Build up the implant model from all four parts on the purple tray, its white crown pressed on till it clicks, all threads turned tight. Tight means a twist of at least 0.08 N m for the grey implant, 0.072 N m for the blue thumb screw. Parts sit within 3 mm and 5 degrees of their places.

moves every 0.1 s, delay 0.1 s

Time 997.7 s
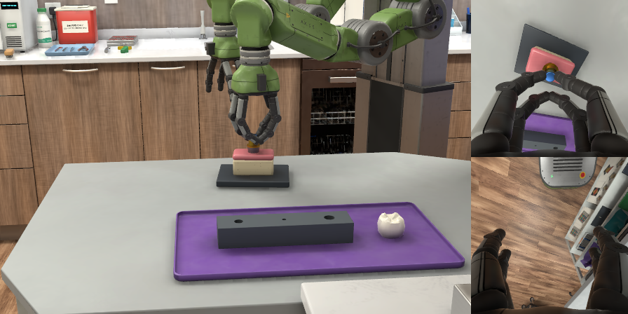C518 R493586649500600500546500411126t518426647i518574647m482574647r482426647e552545694 L509588548500600500598500517009t518513646i518488646m482495645r482505645e571546588

L492499503500560500500e494500498
L493499505500560500500e496500500
L494499506500560500500e497500501
L495499508500561500500
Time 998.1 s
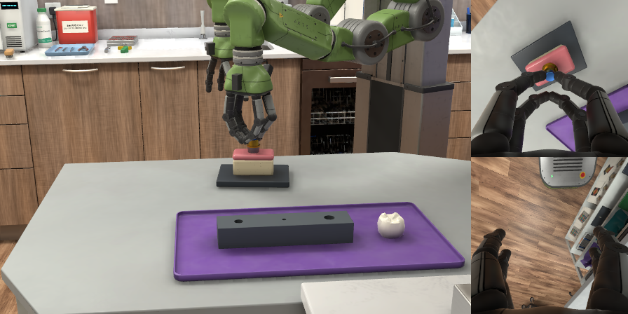C518 R493586649500600500546500411126t518426647i518574647m482574647r482426647e552545694 L506588549500600500577500436009t518513646i518488646m482495645r482505645e569545588

L497499509500561501500e499501502
L499499509500560501500e502499504
L501499509500559500500e503498504
L502499508500554500500e503499504
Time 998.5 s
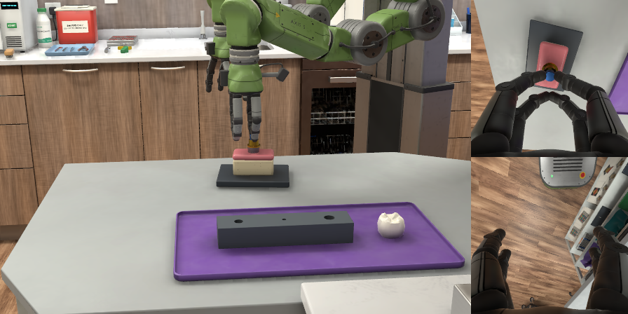C518 R493586649500600500546500411126t518426647i518574647m482574647r482426647e552544694 L504588552500600500501500400009t518513646i518488646m482495645r482505645e569546589

L503499507500549500500e504501504
L504499506500543500500e504500504
L504499505499539500500e504501503
L504499504500535500500e504503503
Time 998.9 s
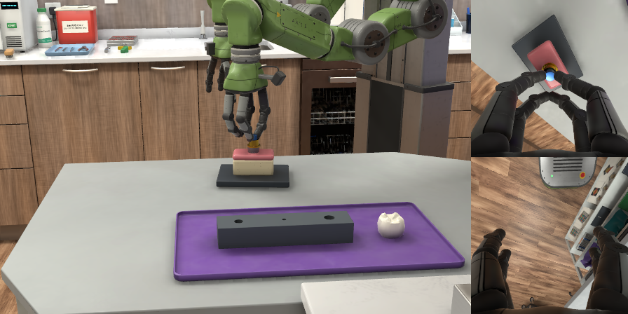C518 R493586649500600500546500411126t518426647i518574647m482574647r482426647e552544694 L505587555500600500435501424009t519513646i518488646m482495645r482505645e570546590

L504499503500532500500e504500502
L504499502500528501500e504501502
L503499502500523501500e503503502
L502499501500514500500
